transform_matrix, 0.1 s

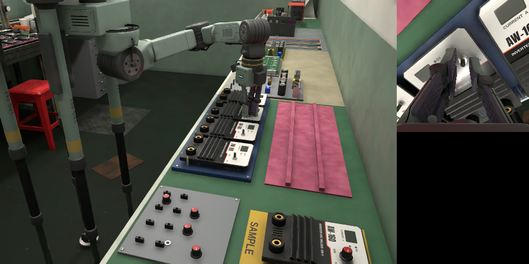R 634 49 853, 0 0 -100, -63 -78 0, 17. Base. Camera 735 -927 1264, -24 86 -45, 96 26 0
matrix: 0.778 -0.628 0.001 0.634 -0.628 -0.778 -0.002 0.049 0.002 0.001 -1.000 0.853; gripper: 0.017
base: 0.000 0.000 0.000

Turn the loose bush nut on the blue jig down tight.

matrix: 0.920 -0.391 0.001 0.633 -0.391 -0.920 -0.001 0.048 0.002 0.001 -1.000 0.853
